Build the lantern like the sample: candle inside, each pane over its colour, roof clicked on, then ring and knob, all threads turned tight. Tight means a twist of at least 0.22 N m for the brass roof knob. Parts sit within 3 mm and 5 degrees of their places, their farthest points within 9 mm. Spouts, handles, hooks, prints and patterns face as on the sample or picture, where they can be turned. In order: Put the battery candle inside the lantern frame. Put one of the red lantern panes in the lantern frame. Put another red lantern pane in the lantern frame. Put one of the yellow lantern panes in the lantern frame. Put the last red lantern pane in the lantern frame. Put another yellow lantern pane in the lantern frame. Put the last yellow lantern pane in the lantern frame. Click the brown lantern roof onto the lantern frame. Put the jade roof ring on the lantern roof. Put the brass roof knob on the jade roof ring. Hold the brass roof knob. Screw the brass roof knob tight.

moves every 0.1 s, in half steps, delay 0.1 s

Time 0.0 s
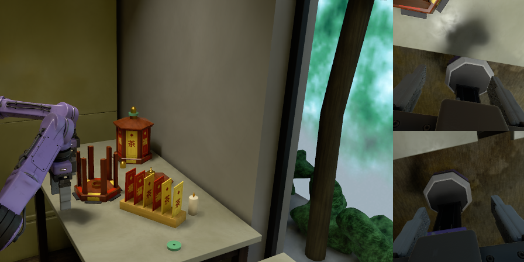C519 R406654523500600500551500414094e396627444 L383674619500600501551500414094e299621619

hold
R500498500 L500498500
R500490500e500490500 L500490500e500490500
R500478500e500478500 L500478500e500478500
R500464500e500464500 L500464500e500464500
R498452499e500454500 L500452500e500454500
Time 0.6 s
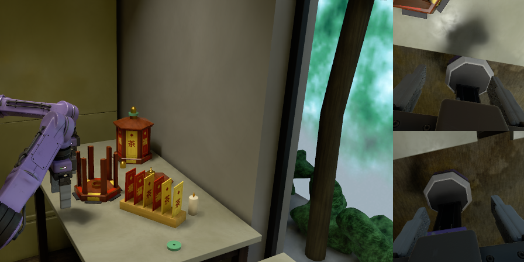C519 R406652523500600500551500414094e396625444 L383672619500600500551500414094e299619619

R498442499e497444500 L500442500e500446497
R500434500e496440502 L500434500e500442497
R500434500e496438502 L500434500e500440497
R500438500e499440502 L498438499e498442499
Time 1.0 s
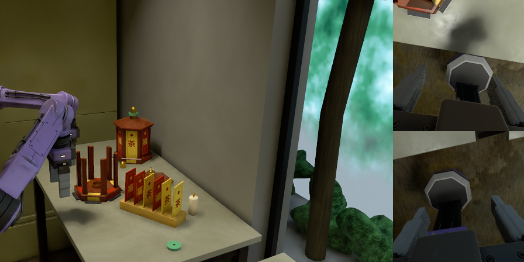C519 R406643523500600500551500414094e396617444 L383662619500600501551500414094e299611618

R500442500e500442500 L498442499e500442500
R500444500e500442500 L500444500e500442500
R500442500e500442500 L500442500e500442500
R500442500e500442500 L500442500e500442500
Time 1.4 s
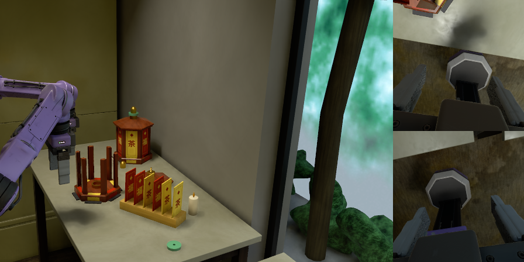C519 R406634523500600500551500414094e395608445 L383654619500600501551500414094e299602618

R500444500e500444500 L500444500e500444500
R500444500e500444500 L500444500e500444500
R500446500e500446500 L500446500e500444500
R500444500e500444500 L500444500e500444500
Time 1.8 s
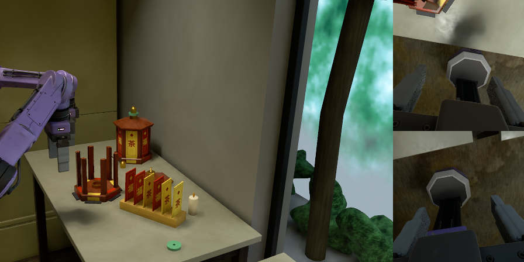C519 R406624523500600500551500414094e395598445 L383643619500600501551500414094e299593618

R500444500e500444500 L500444500e500444500
R498442499e500444500 L500442500e500444500
R498444499e500444500 L500444500e500444500
R498446499e500444500 L498446499e500444500
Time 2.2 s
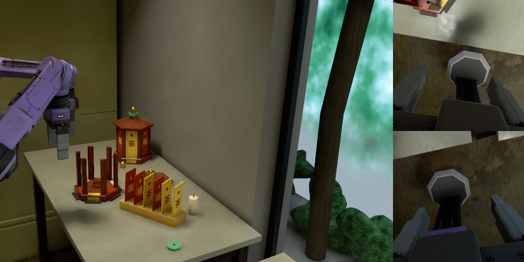C519 R406615523500600500551500414094e395589445 L383634619500600501551500414094e299584618

R500446500e500444500 L498446499e500444500
R500444500e500444500 L500444500e500444500
R500444500e502444501 L500444500e500444500
R499444502e502444501 L500444500e500444500
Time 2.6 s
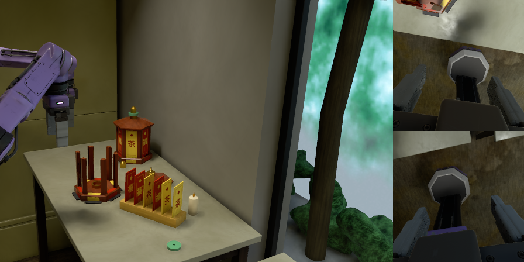C519 R406607523500600500551500414094e395580445 L383627619500600501551501414094e299575618

R500450500e503446500 L500450500e500446503
R500458500e505452497 L500458500e499448504
R500470500e505464497 L500470500e499462504
R500482500
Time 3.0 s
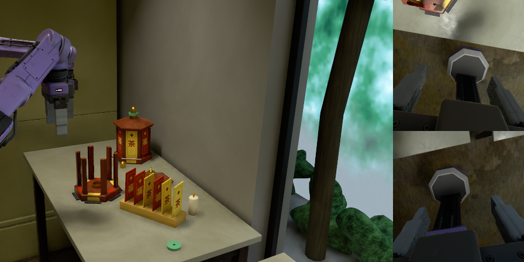C519 R406598523500600500551500414094e396572445 L383617619500600501551500414094e299566618

hold
hold
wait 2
B500500502
B500500508
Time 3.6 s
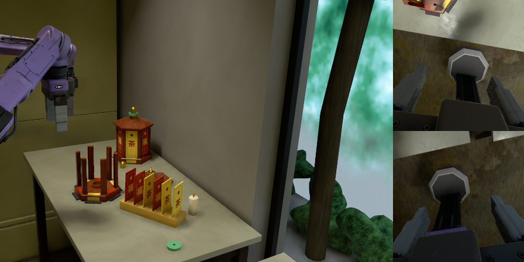C519 R406597523500600500551500414094e396569444 L383616619500600500551500414094e299563619

B501500519
L499498502 B502500531
R499500504 B503500542
L496500505 B503500552
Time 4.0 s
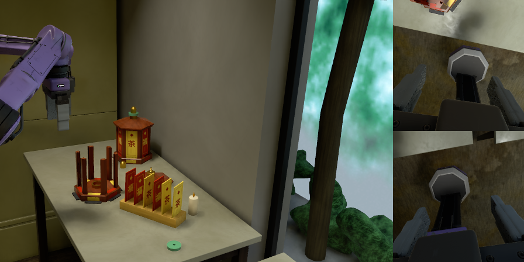C519 R406597526500600500554500416094e399569449 L380616621500600501554501416094e295563619

B503500561
R497498503 L496500502 B504500568
B504500574
B505500579
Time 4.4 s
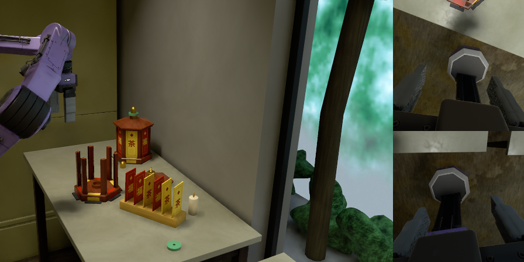C519 R403597546500600500568500427094e409569467 L360616635500600501568501426094e278563617

L499500502 B505500583
B505500585
B504500587
B505500586
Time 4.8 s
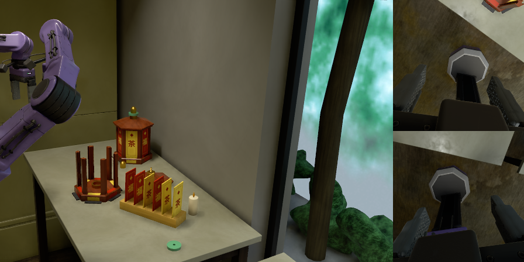C519 R394597570500600500583500444094e418569494 L332616647500600500583501444094e256563611

B505500584
B505500579
B504500574
B504500567
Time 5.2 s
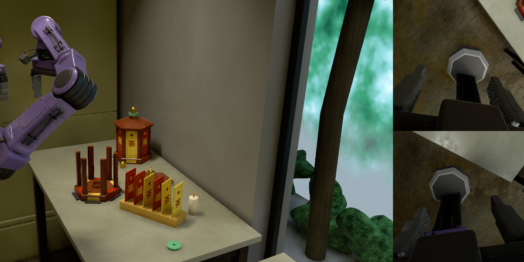C519 R379596591500600500594500465094e420569523 L301616651500600500594500465094e236563598

B503500560
B503500551
L501498498 B503500541
B502500530
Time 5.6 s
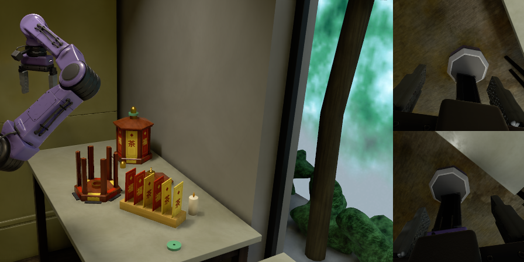C519 R365596604500600500598500482094e418569544 L278616650500600500598500481094e223563587

R504500498 L504500501 B501500519
R504500498 B501500508
L504498498 B507500500
R504500498 B517500496
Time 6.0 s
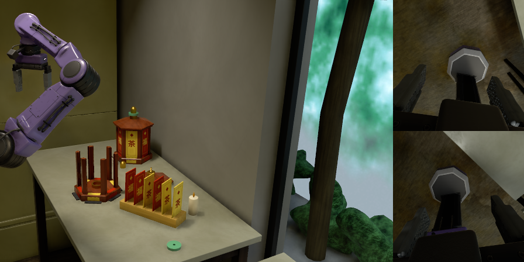C519 R360596608500600500599500488094e416569552 L270616649500600500599500488094e219563582

B530500494
B541500492
B552500490
B560500488
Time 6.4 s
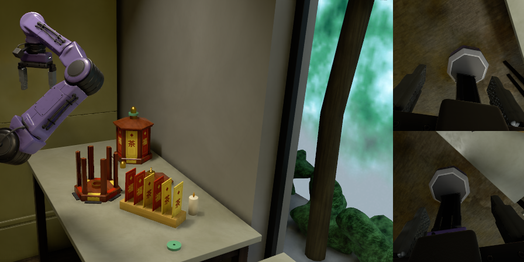C519 R363596616500600501599500486094e418569560 L274615658500600501599500486094e221563594

L502502504 B566499487
B569499485
B571499486
B569499487
